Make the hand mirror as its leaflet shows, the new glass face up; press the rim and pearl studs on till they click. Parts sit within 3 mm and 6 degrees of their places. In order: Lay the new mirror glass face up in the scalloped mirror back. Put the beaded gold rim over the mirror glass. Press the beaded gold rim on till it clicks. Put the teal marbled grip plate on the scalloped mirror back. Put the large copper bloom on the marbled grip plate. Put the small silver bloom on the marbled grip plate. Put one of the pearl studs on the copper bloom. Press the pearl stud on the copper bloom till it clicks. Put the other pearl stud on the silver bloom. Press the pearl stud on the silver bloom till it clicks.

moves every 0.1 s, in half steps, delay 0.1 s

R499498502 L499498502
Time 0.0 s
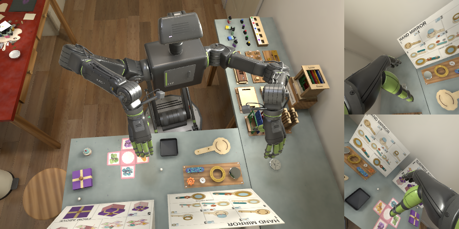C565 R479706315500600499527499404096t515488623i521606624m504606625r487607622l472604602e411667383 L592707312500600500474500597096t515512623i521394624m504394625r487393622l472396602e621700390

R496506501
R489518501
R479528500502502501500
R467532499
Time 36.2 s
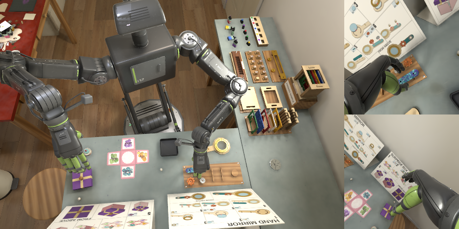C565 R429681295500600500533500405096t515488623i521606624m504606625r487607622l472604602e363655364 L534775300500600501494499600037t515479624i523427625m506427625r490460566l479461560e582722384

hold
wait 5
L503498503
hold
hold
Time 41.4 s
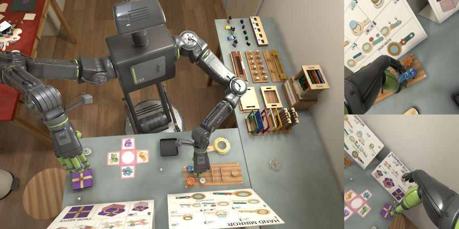C565 R429681295500600500533500405096t515488623i521606624m504606625r487607622l472604602e363655364 L535773301500600500489500599020t515472624i524438625m506436625r490460559l479460554e583722386

L532462565500482500500
L544482581500480500500t501491497m500503499l500499499e543488556
L545498585502480501500t501489497i499506498r499499499l500499499e541492561
L539514575502480501500m500504499e533502559
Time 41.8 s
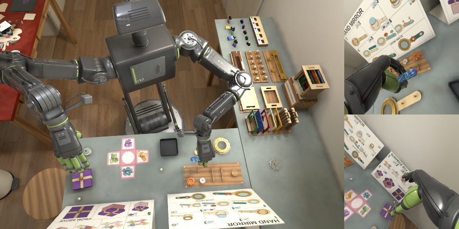C565 R429681295500600500533500405096t515488623i521606624m504606625r487607622l472604602e363655364 L541767313500600499477501597020t515472624i524438625m506436625r490459557l479459552e589719393

L529528560502484501500r500499499l500499499
L517538536502488501500t501491498m500503499r500499499
L508540517500492500500t501493499i499505499m500502499r500498499
L503530505500496500500
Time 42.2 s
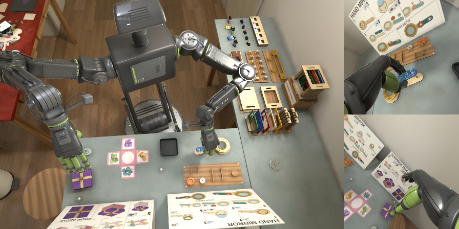C565 R429681295500600500533500405096t515488623i521606624m504606625r487607622l472604602e364655364 L547772325500600500466500594020t515471624i524438625m506436625r490458556l478458551e594721403

L501518502
L499508502
hold
hold
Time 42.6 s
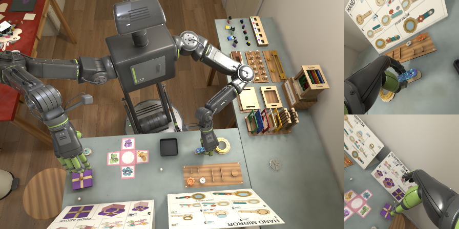C565 R429681295500600500533500405096t515488623i521606624m504606625r487607622l472604602e364655364 L548777326500600500464500593020t515472624i523438626m507436625r490457556l478458551e593724404

hold
hold
L499502502500502500500
L498504501500504500500
L498506501500504500500
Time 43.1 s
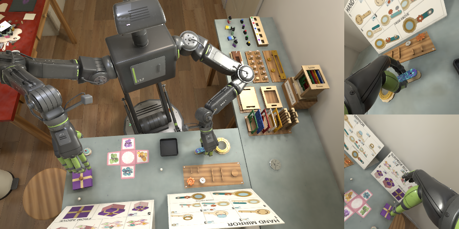C565 R429681295500600500533500405096t515488623i521606624m504606625r487607622l472604602e364655364 L547778326500600500465500594020t515472624i523438626m507436625r490457556l478458551e593724404

L499504502
hold
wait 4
L500500500
L500502500
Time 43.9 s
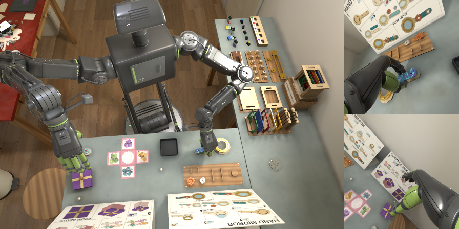C565 R429681295500600500533500405096t515488623i521606624m504606625r487607622l472604602e363655364 L547778326500600500466500594020t515472624i523438626m507436625r490457556l478458551e593724404

L500504500
L501502502
L501502502
L499504502
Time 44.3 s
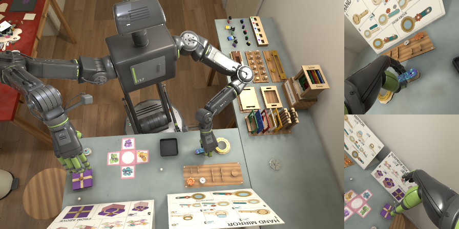C565 R429681295500600500533500405096t515488623i521606624m504606625r487607622l472604602e364655364 L547779325500600500466499594020t515472624i523438626m507436625r490457556l478458551e593725404

L499506502
L499506502
L501504502
L499506502
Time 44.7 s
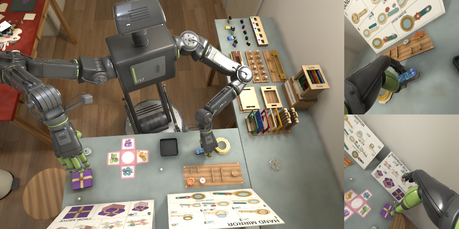C565 R429681295500600500533500405096t515488623i521606624m504606625r487607622l472604602e364655364 L547781325500600500466500594020t515472624i523438626m507436625r490457556l478458551e593726404

L501506502
L499506502
L501504502
hold
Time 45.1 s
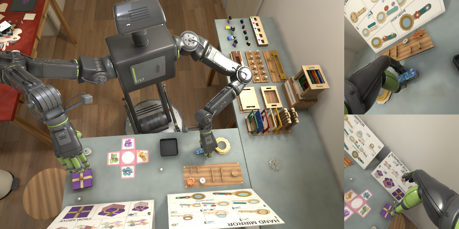C565 R429681295500600500533500405096t515488623i521606624m504606625r487607622l472604602e363655364 L547782326500600500466500594020t515472624i523438626m507436625r490457556l478458551e593726404

hold
Lt501496499i500502499m500501500
Lt499500500i500501500m500501500
Lt500502500i500498500m500498500
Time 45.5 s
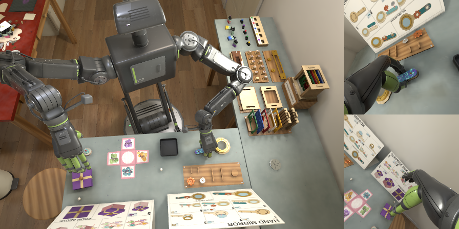C565 R429681295500600500533500405096t515488623i521606624m504606625r487607622l472604602e364655364 L547783325500600500466500594021t515472624i524438626m507436625r490457556l478458551e593726405

Lt500504500i500496500m500496500
Lt500508500i500489500m500491500r500501502l500501501
Li500489500m500493500r500504504l501503503
Lt500503500i500494500r500501505l500501504
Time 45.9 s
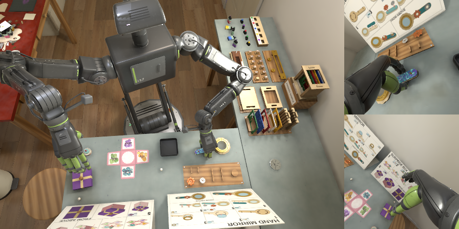C565 R429681295500600500533500405096t515488623i521606624m504606625r487607622l472604602e364655364 L547783326500600500466499594034t515478624i524430626m507429625r490458557l478459551e593726405

Lr500501503l500501503
Li500501500r500499504l501501505
Lr500500504
L499492502l501500504
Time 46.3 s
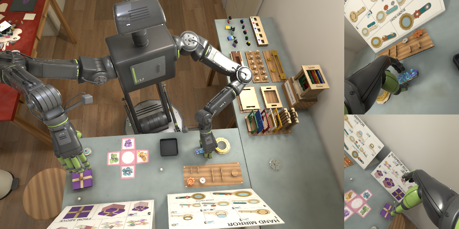C565 R429681295500600500533500405096t515488623i521606624m504606625r487607622l472604602e364655364 L547783326500600500466500594038t515480624i524427626m507427625r490459562l479461557e593726405

L499484502r500500502
L499476502
L499472504r500501501
L499474502r500501501e507482498
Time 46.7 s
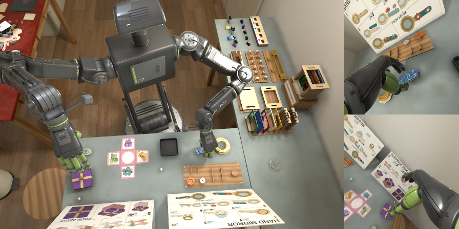C565 R429681295500600500533500405096t515488623i521606624m504606625r487607622l472604602e364655364 L547779326500600500466500594038t515480624i524427626m507427625r490459565l479461560e593725404

L501482502
L501490502
hold
hold
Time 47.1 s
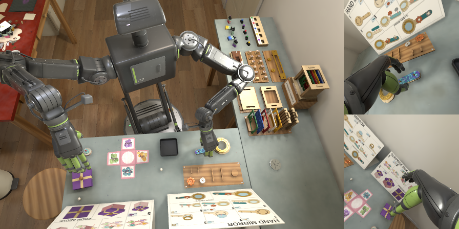C565 R429681295500600500533500405096t515488623i521606624m504606625r487607622l472604602e364655364 L547776326500600500466500594038t515480624i524427626m507427625r490460566l479461560e594723404

hold
Li500499500m500501500
Lt500507501i499490501m499509496
Lt500519501i496479501m498522480
Lt500528500i493473499m499527461
Lt501525498i494478497m501518457
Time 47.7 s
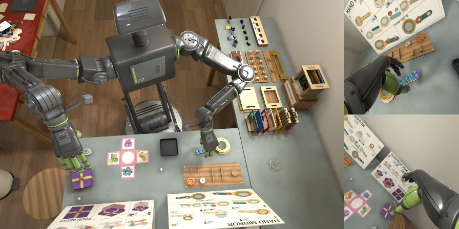C565 R429681295500600500533500405096t515488623i521606624m504606625r487607622l472604602e364655364 L547776326500600500466500594050t515492626i521411627m505445611r490460566l479461560e594723404

Li495489497
Lm501502491
Lt500502499m500500497
hold
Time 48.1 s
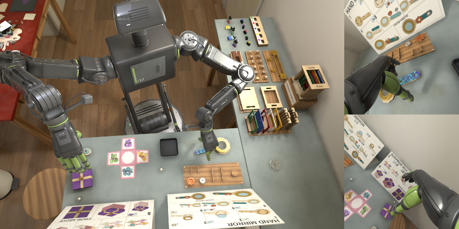C565 R429681295500600500533500405096t515488623i521606624m504606625r487607622l472604602e364655364 L547776326500600500466500594071t515512623i515395624m506457577r490460566l479461560e594723404

L501490502t499485501i500512501
L501476502t499483499
L498462493500492500500t500485495i500512499
L491454481500480500500t500489489i500513488
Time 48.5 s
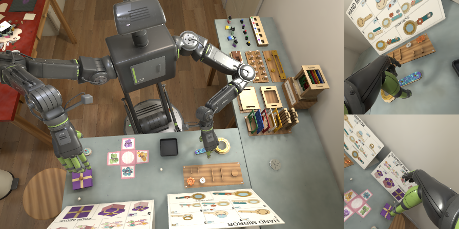C565 R429681295500600500533500405096t515488623i521606624m504606625r487607622l472604602e364655364 L547773326500600500465500594051t515497623i515407625m506456575r490460566l479461560e594722404

L482460462500470500500t501489485i501514483
L472476444500464500500t500494491
L467490434499462498500t501495493
L465494432499462498500t500498498i500500501m500500499
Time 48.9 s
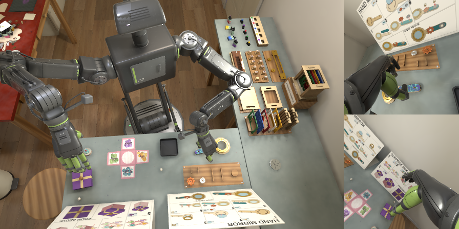C565 R429681295500600500533500405096t515488623i521606624m504606625r487607622l472604602e364655364 L543767316499600500445499583031t516486609i516422608m506456575r490460566l479461560e588721392

L467496433498462499500t500495498i500503501m500500497r500500498l500500498e426502423
L467498433498462499500t499500501i500501499m500500499r499500500l500501500e421498428
L467500433498462499500t500497499i501504497m500500499r500500499l500500499e415496432
L468504435498462499500t500502500i500499499m500500502r500500501l500500501e411494440
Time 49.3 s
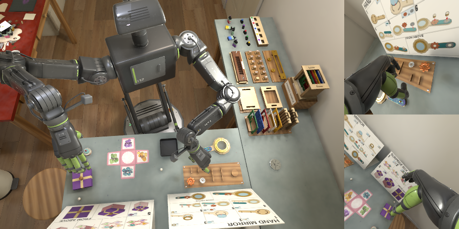C565 R429681295500600500533500405096t515488623i521606624m504606625r487607622l472604602e363655364 L535767300500600500423500564027t516482608i516424608m506456573r490460565l479461559e572722374

L471514440498464499500
L475528449498466499500t500502500
L483538466498470499500
L492540483498478499500
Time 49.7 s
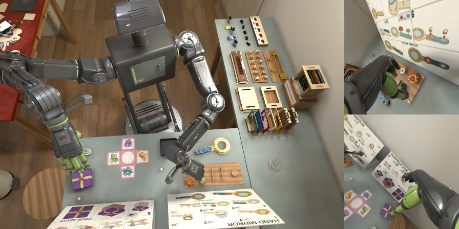C565 R429681295500600500533500405096t515488623i521606624m504606625r487607622l472604602e364655364 L529772288500600500409499541029t516484607i516423608m506456574r490460566l479461560e552722363

L501534496498486499500e471502492
L503522503e491494495
L501510502
L501504502
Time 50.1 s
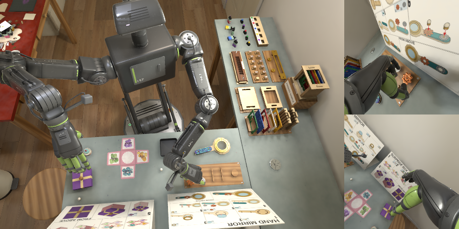C565 R429681295500600500533500405096t515488623i521606624m504606625r487607622l472604602e364654364 L529778286500600500406500533029t516484607i516423608m506456575r490460566l479461560e545723361

hold
hold
hold
hold
L499506502
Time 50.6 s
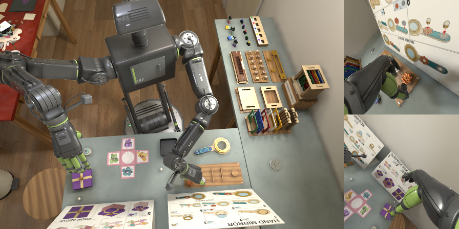C565 R429681295500600500533500405096t515488623i521606624m504606625r487607622l472604602e364654364 L529779286500600500406500533029t516484607i516423608m506456575r490460566l479461560e545723361

L499516502
L499522502
L501522502
L501516502
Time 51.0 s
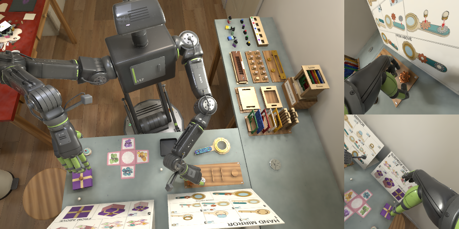C565 R429681295500600500533500405096t515488623i521606624m504606625r487607622l472604602e364654364 L528783286500600500406500533029t516484607i516423608m506456575r490460566l479461560e544724361

L501510502
hold
hold
hold
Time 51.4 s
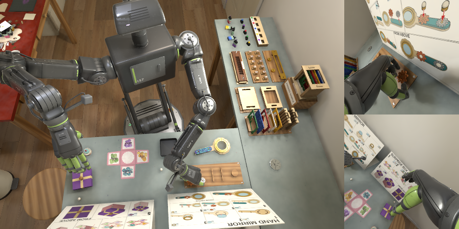C565 R429681295500600500533500405096t515488623i521606624m504606625r487607622l472604602e364654364 L528785286500600500406500533029t516484607i516423608m506456575r490460566l479461560e543726361

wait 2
L501498504t501494499i501505500
L500500506
Li501505500
Li500505500
Lt500502500i500501500
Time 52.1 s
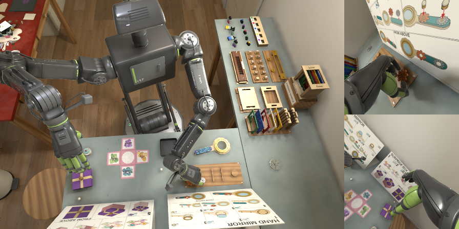C565 R429681295500600500533500405096t515488623i521606624m504606625r487607622l472604602e364654364 L528785287500600500406500533021t517479606i517429608m506456575r490460566l479461560e543726361

Lt499500500i500503499m500500498r500500499l500500499
Lt500498499m500500497r500500497l501500497
Lt500496499i500504498m500500497
Lt501496499i501504499m500500497r500500497l501500497
Li501505499m500500497r500500497l500500498
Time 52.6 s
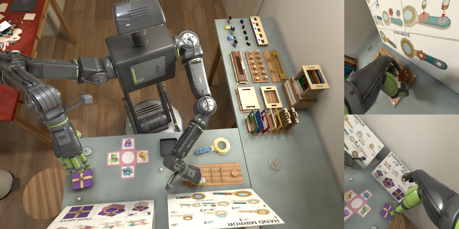C565 R429681295500600500533500405096t515488623i521606624m504606625r487607622l472604602e364654364 L528785287500600500406500533021t517479606i517429607m506456572r490460563l479461557e543726361

L501496502t500496499m500500497l500500498
L501484502m500500497r500500497l500499498
L503468503500502500500
L506446508500510500500i501506498m500500497r500499497l501499498
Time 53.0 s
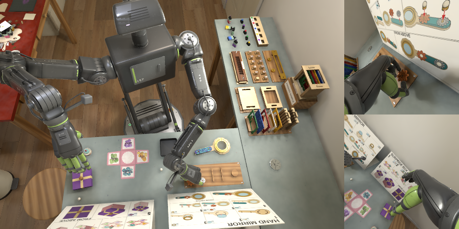C565 R429681295500600500533500405096t515488623i521606624m504606625r487607622l472604602e364654364 L528784287500600500406500533021t517478607i517429608m506456568r490460560l479461555e544726361

L512430518500516500500e550468506
L525434538500522500500m501500497l500499498
L539450561502524501500
L551468579502526501500m500499498r499499499
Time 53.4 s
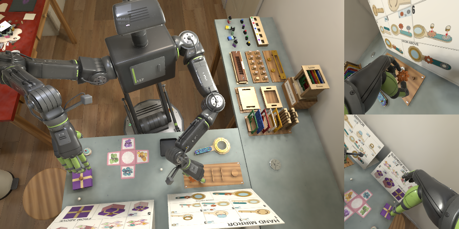C565 R429681295500600500533500405096t515488623i521606624m504606625r487607622l472604602e364654364 L532770292500600500411501545021t517478607i517429608m507456564r490459557l479459552e560720366

L556484589502528501500
L559496593502530501500e602496581
L559502593501528502500r500498499l500499499e595492589
L554510588501526502500
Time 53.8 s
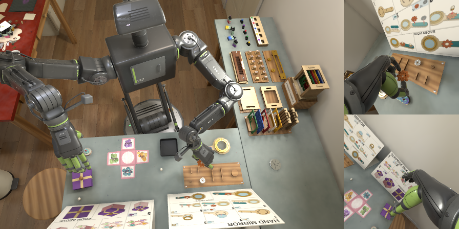C565 R429681295500600500533500405096t515488623i521606624m504606625r487607622l472604602e364655364 L542767308501600500421501561021t517478607i517429608m506455563r490459557l478459552e577720379

L550518581502526501500
L538532563502522501500
L527544543502518501500
L514546523500514500500
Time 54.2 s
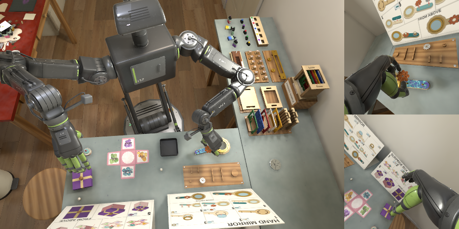C565 R429681295500600500533500405096t515488623i521606624m504606625r487607622l472604602e363655364 L553771325500600500433500575021t517478607i517429608m506455563r490457556l478458551e592720398

L506540510500510500500
L501528504
L499516502500502500500
L499506502
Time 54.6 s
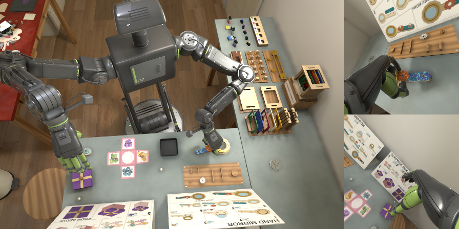C565 R429681295500600500533500405096t515488623i521606624m504606625r487607622l472604602e364655364 L555780328500600500439500580021t517478607i517429608m506455563r490457556l478458551e593723403

hold
hold
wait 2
L502500501
L501502502
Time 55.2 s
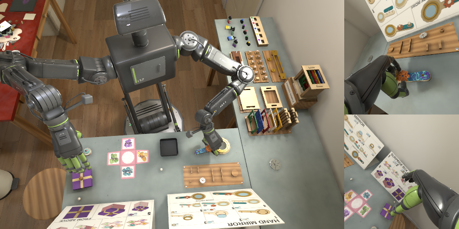C565 R429681295500600500533500405096t515488623i521606624m504606625r487607622l472604602e364655364 L555781328500600500440500580021t517478607i517429608m506455563r490457556l478458551e593723403

L501504502
L501504502
L501504502
L501504502
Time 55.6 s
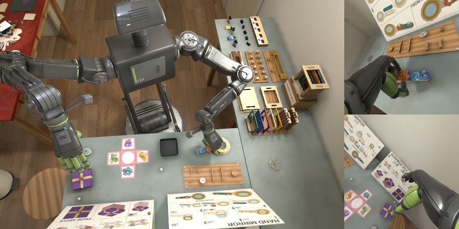C565 R429681295500600500533500405096t515488623i521606624m504606625r487607622l472604602e364655364 L555782328500600500440500580021t517478607i517429608m506455563r490457556l478458551e593724403

L502506501
L501506502e501496498
L499508502
L499508502
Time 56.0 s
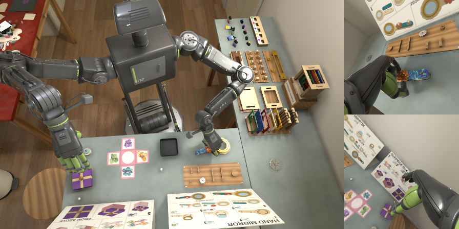C565 R429681295500600500533500405096t515488623i521606624m504606625r487607622l472604602e364655364 L555784328500600500440500580021t517478607i517429608m506455563r490457556l478458551e593724403

L499506502
hold
hold
Lt500497499i500504499
Lt500499500i500501500
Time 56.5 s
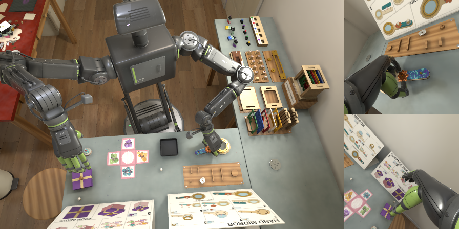C565 R429681295500600500533500405096t515488623i521606624m504606625r487607622l472604602e364655364 L555785328500600500440500580021t517478607i517429608m506455563r490457556l478458551e593724403

Lt500501500i500499500
Lt500504500i500497500
Lt498505500i500494500
Lt499505500i499493500m500501505r500502503l500502503
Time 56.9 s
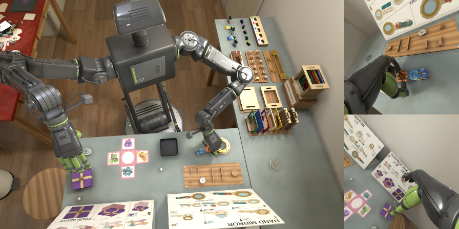C565 R429681295500600500533500405096t515488623i521606624m504606625r487607622l472604602e364655364 L555785328500600500440500580023t517480607i517428608m506455563r490457556l478458551e593724403

Li499496500m500502507r500503504l500501503
Lm500502508r500501505l501502505
Lm500500506r500501503l501501502
Lm500499504l500500502
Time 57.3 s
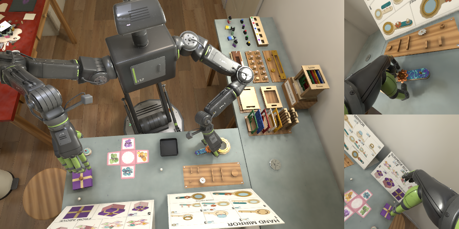C565 R429681295500600500533500405096t515488623i521606624m504606625r487607622l472604602e364655364 L555785328500600500440500580030t516484607i516422608m506457570r490459560l478459554e593724403

L501494502r500500502l501501503
L501482502r500500502
L500464500m500500501r500500502l501501503
L498442493500496500500r500500502
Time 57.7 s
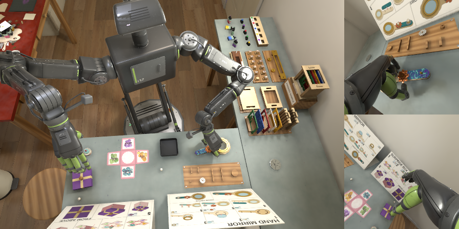C565 R429681295500600500533500405096t515488623i521606624m504606625r487607622l472604602e364655364 L555784328500600500440500580030t516484607i516422608m506456574r490460563l479461558e593724403

L495428482500492500500r500500502
L486434454500490500500r500500502
L479452428500490500500e466480430
L472474409500490500500e449486417
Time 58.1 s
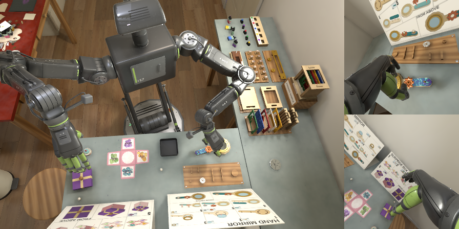C565 R429681295500600500533500405096t515488623i521606624m504606625r487607622l472604602e364655364 L554771322500600500436500577030t516484607i516422608m506456574r490460565l479461559e591720397

L470486398498490499500e435494413
L468498400498490499500e429500420
L470506406498490499500
L477520421498490499500
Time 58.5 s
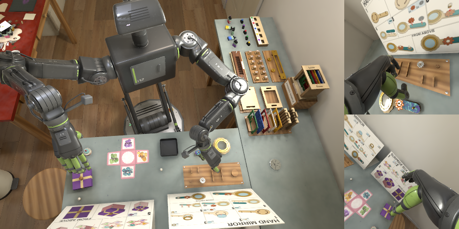C565 R429681295500600500533500405096t515488623i521606624m504606625r487607622l472604602e364655364 L547768301500600501430499572030t516484607i516422608m506456574r490460566l479461559e579718380

L483534441498492499500
L492544469498494499500
L499542489
L502534499498498499500
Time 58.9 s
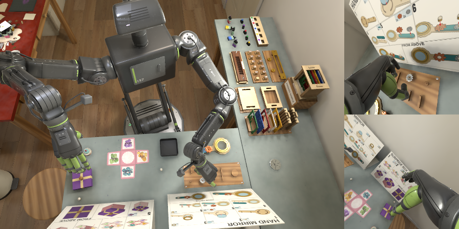C565 R429681295500600500533500405096t515488623i521606624m504606625r487607622l472604602e363655364 L543774288500600501426499567030t516484607i516422608m506456574r490460566l479461559e566720370

L499522502
hold
hold
L501498502
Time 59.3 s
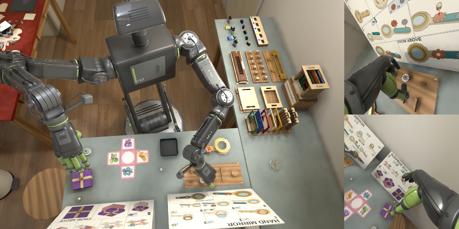C565 R429681295500600500533500405096t515488623i521606624m504606625r487607622l472604602e363655364 L543780287500600501425500567030t516484607i516422608m506456574r490460566l479461559e565723370

hold
hold
L503506503t500495500i500504500
L503514503
L503518503500498500500i501505500
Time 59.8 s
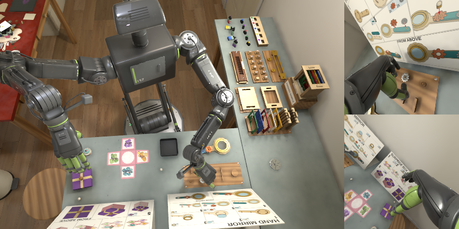C565 R429681295500600500533500405096t515488623i521606624m504606625r487607622l472604602e363655364 L543781287500600500425500567027t516482607i516424608m506456574r490460566l479461559e565723370

L501516502t500500499i500502499
L502512501t501497499i501504499m500500497r500500498l500499498
L502508501t500501500i500501500m500500499r499500500l500499500
Lt500499500i500503500m500500499r500500499l500500499
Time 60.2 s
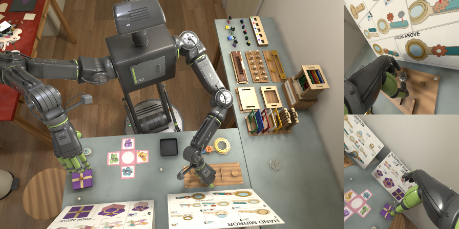C565 R429681295500600500533500405096t515488623i521606624m504606625r487607622l472604602e363655364 L544784287500600501425500566021t516479606i517429607m506456573r490460565l479461558e564725370

L499500504i499499500m500500502r500500501l500500501
Lt501499500
L501498502i500498500l500500501
hold
hold
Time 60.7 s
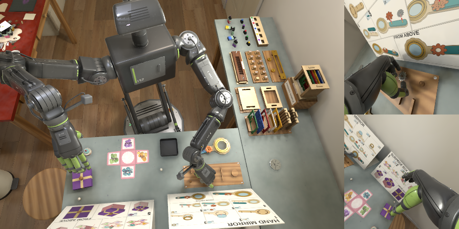C565 R429681295500600500533500405096t515488623i521606624m504606625r487607622l472604602e363655364 L544785287500600501425500566021t517478606i517428607m506456574r490460566l478461559e563726370

hold
Lt500495500i500505500
hold
Li500505500
Li500505500
Lt500503500i501505500
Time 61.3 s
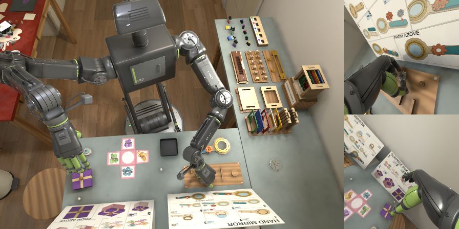C565 R429681295500600500533500405096t515488623i521606624m504606625r487607622l472604602e363655364 L544785287500600501425500566015t517474607i517432607m506456574r490460566l478461559e564726370

Lt500502500i500501500
Lt500498499i500501499m500500498r500500498l501500499
Li500501499m500500497r500500497l501500497
Lt501496499i501504499m500500497
